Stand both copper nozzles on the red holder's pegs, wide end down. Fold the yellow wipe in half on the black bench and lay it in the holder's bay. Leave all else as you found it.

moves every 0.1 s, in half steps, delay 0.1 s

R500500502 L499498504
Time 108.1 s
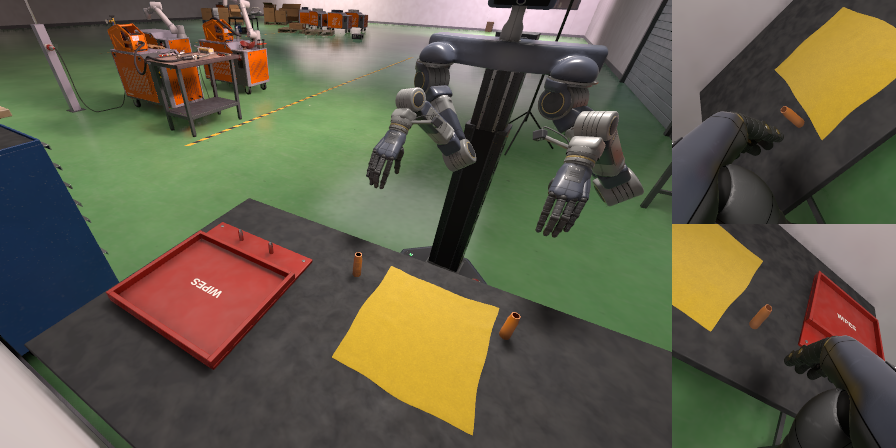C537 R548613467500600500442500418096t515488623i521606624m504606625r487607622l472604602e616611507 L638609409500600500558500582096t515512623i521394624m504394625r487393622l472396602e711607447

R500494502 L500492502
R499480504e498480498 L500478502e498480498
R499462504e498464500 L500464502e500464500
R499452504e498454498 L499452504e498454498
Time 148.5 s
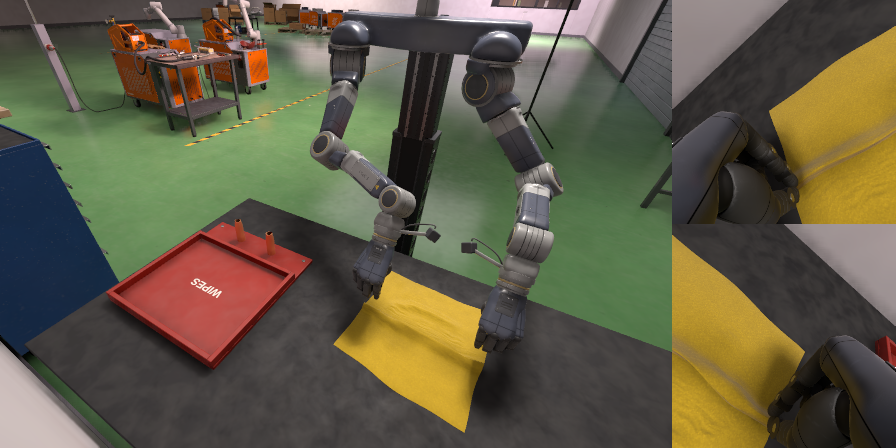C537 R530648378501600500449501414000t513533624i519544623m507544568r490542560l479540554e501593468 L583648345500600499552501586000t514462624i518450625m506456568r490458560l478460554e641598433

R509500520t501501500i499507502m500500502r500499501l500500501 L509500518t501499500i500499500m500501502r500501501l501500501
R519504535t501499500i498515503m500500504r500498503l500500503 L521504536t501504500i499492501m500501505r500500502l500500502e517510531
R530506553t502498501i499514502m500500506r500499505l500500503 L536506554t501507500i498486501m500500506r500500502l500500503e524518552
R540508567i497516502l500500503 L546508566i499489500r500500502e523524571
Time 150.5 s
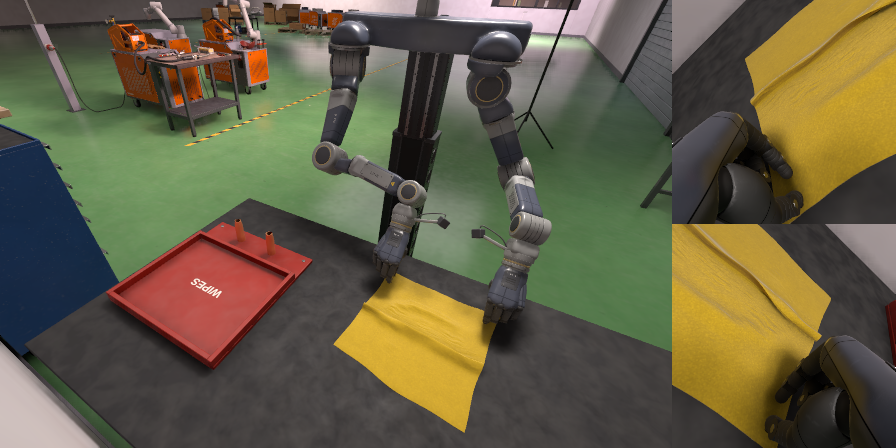C537 R546659405500600500449500414005t515532624i516561625m507544574r490540566l478539559e502605482 L602659372500600499552501586004t515467624i516440625m506457574r490460566l479461559e646609466

Lt500495499i500504499m500500497r500500497l501500497
Lt499507502i498492503m500500502r500500502l500500502
Lr500500502l500501502
R500500502 Li499493502l500500503
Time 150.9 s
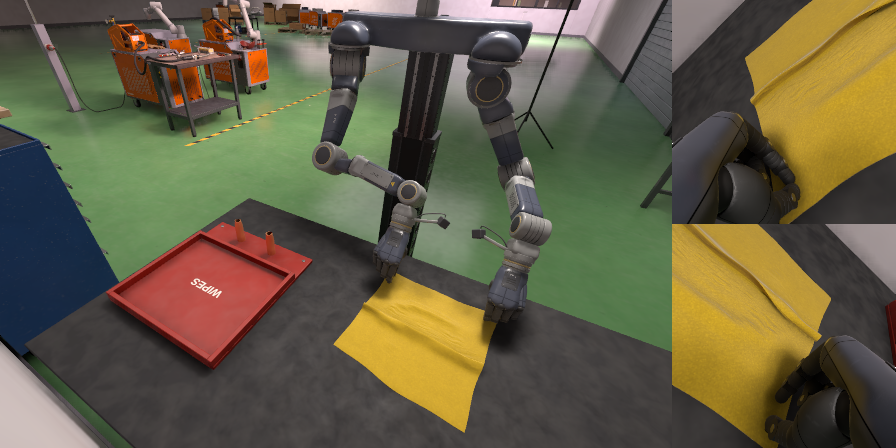C537 R546659404500600500449500414005t515532624i516561625m507544574r490540566l478539559e502605482 L602659372500600499552501586000t516462623i516445624m506457571r490460563l479461556e646608466

R500504502 L499502504m500500501r500500502
R500506502 L500506502t500503500i500496500m500500501
R500508502 L500506502502500500500r500500501
Rt501500500 Lt499504501i499496501
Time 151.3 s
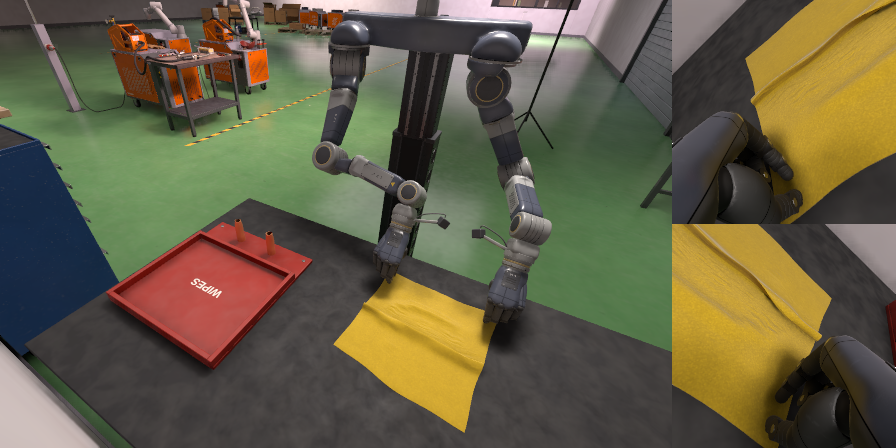C537 R546659404500600500449500414005t514532624i516561625m507544574r490540566l478539559e502605482 L602659372500600499551501586003t515466624i516440625m506457574r490460566l479461559e646609466

Lt500504501
Li499496501
L500506502t500504501
Rt502500501i500501501 Li499495501
R502508511 L503506509t500505501
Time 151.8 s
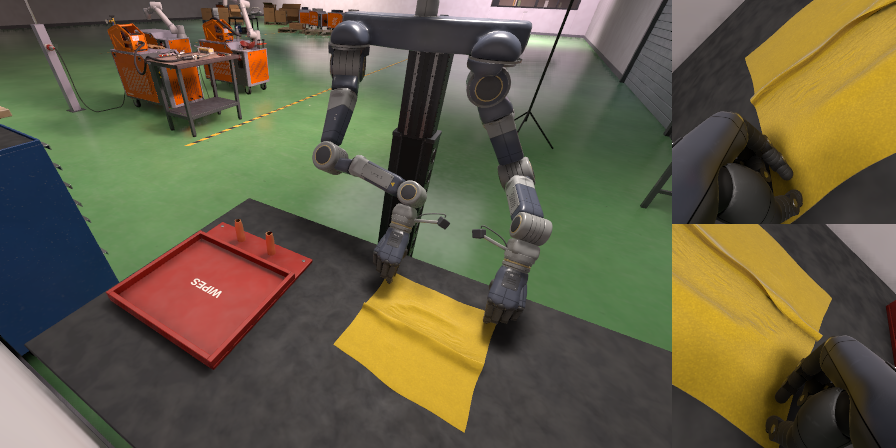C537 R546659404500600500449500414006t514532624i516561625m507544574r490540566l478539559e502605482 L602659372499600500551501586003t515466624i516440625m506457574r490460566l479461559e646608465

R509506522500502500500 L511506520i499495501
R515506535t502499500 L518504529500500498500i499495501
R517508543 L523506534t500504501i500499500
R519508546t500499500i500494498 L525506536t500500501i500505500
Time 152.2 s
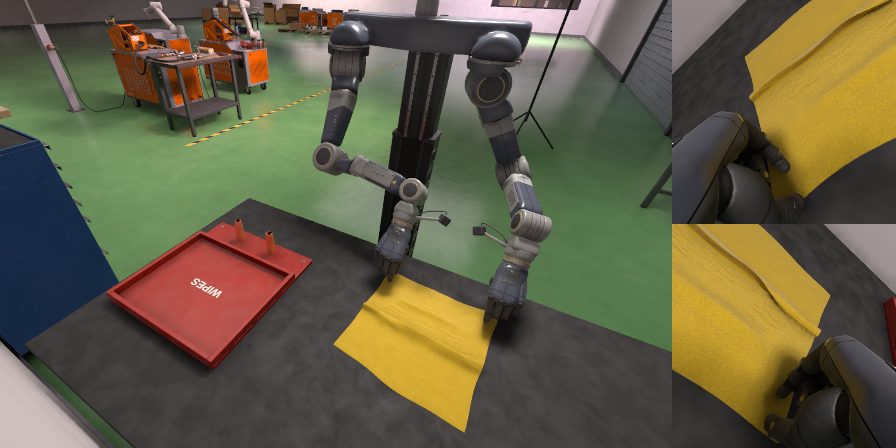C537 R548659408500600499448499414008t516533625i515568627m507544574r490540566l478539559e502607483 L603659375499600499551502586013t515470625i514429627m506456574r490460566l479461559e646609469

R519508544t499499500i500492498 L528506539t500497500i501509499
R518508541i501490498 L527506537i501513498
R516508541i501491498 L525506534i502515497
R511506532t499499500i501491498 L518506527505500497500i502516497
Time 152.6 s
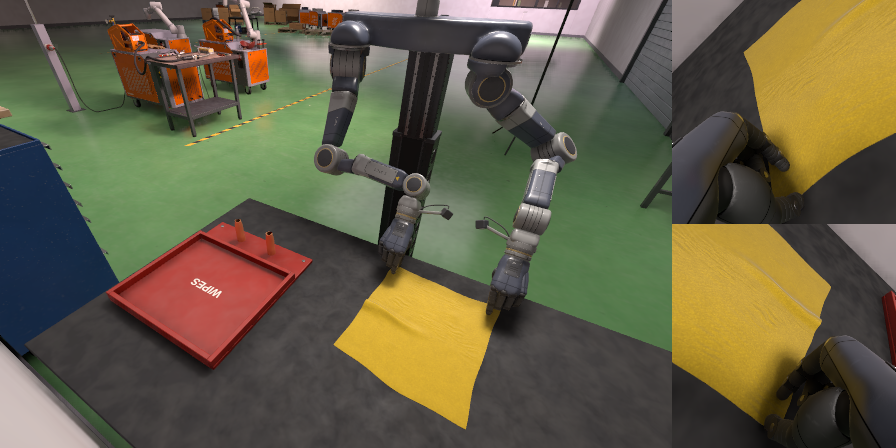C537 R552659415500600499448499414006t516533624i515564626m507544574r490540566l478539559e503609487 L608659382499600498552502586010t515469625i514430627m506457574r490460566l479461559e667589465

Li502514497
R502506511i501494498
L503504505i501507498
Rt498497501i500496499 Li499500500
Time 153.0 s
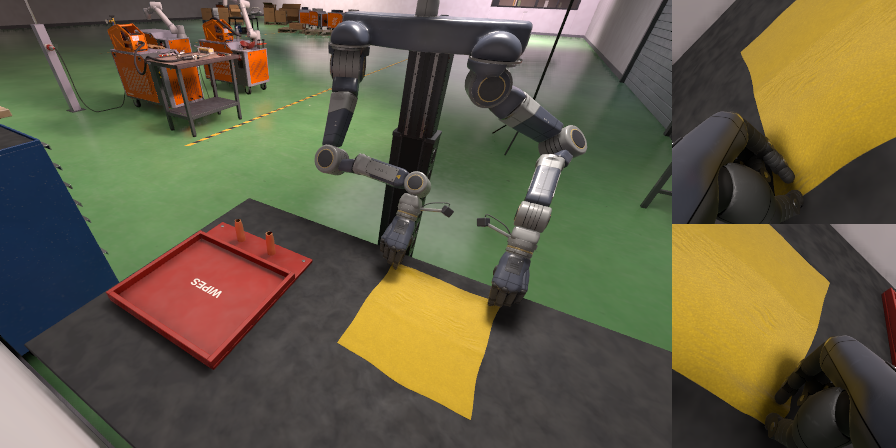C537 R553659418500600499448499414002t516534624i516559625m507544574r490540566l478539559e503610489 L610659384500600500552500586001t515466624i516445624m506457574r490460566l479461559e670584464

Ri500498499 L502504502500500500500i499494501e508482485
Rt498496501i500499500 Li499493502
Rt498495501i500499500 Lt499503500
Ri499500500 Li499495501
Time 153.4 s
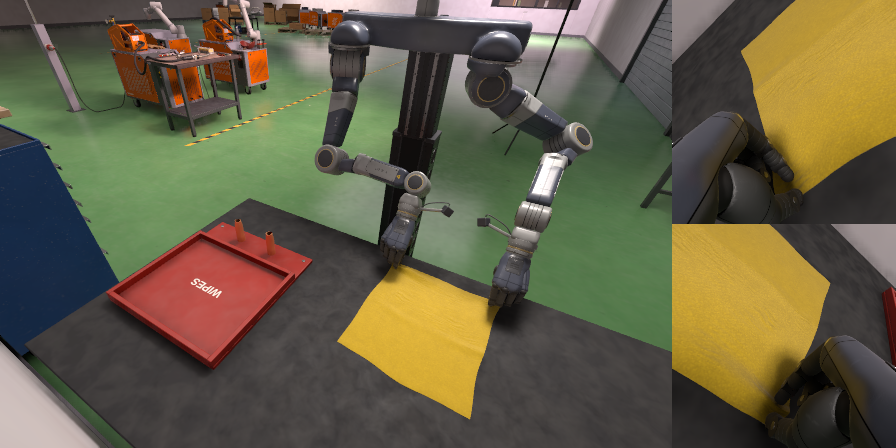C537 R553659418500600500448500415002t516534624i516559625m507544574r490540566l478539559e503610489 L610659385500600500552500586001t516466624i516443624m506456574r490460566l479461559e671581463

Rt498494501 Lt499504500i499494501
Ri499500500 Lt499503500i499493501
R499494504t498485501i499510500 L495490503t499512500i499484501e503492494
R500472500t499474500i499521500 L489468502t499523500i499472501e510476485
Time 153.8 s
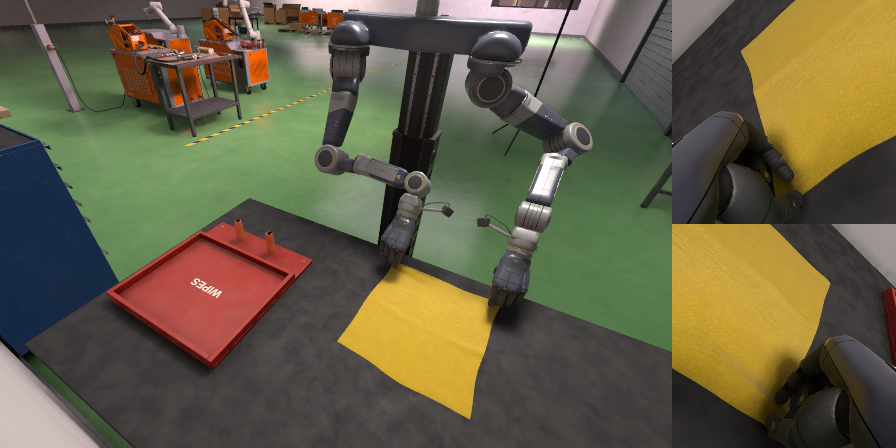C537 R553659418500600500448500414004t515533624i516559625m507544574r490540566l478539559e503610489 L610659385500600500551499586005t515468624i516441624m506456574r490460566l479461559e671581463

R489458478t500475499i499523500 L476456486i499476500e509462455
R471462451t501490499i500513500 L460460457t501510500i500490500e496468424
R455474428t501500500 L446474431i500501500e476488407
R445488412 L441488414e458506406
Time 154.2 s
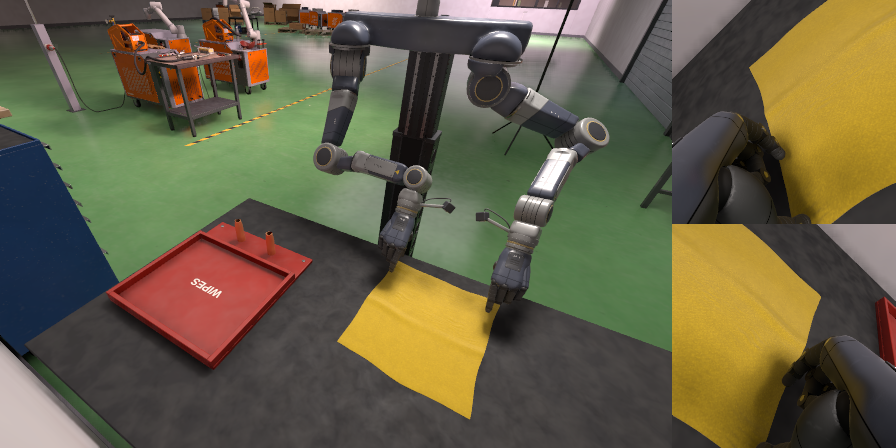C537 R549652411500600500448500415039t515509624i515582625m507544574r490540566l478539559e502608485 L604651378500600500552500586038t515489624i515415625m506456574r490460566l479461559e672575453

R442494408 L442494408e447518415
R443496412t500501500 L446496410e444512418
R451496425 L452496423e447502427
R463496441 L463494441e456498444
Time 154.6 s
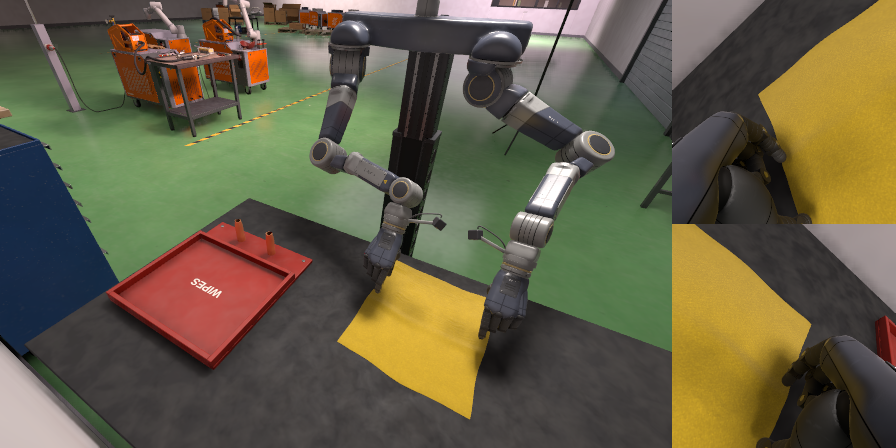C537 R537651391500600501448501415036t515512624i515582625m507544574r490540566l478539559e500601476 L591650358500600501552499586036t515488624i515418625m506456574r490460566l479461559e662577433

R477496464 L477494464e471498467
R490498488
L498498500
hold
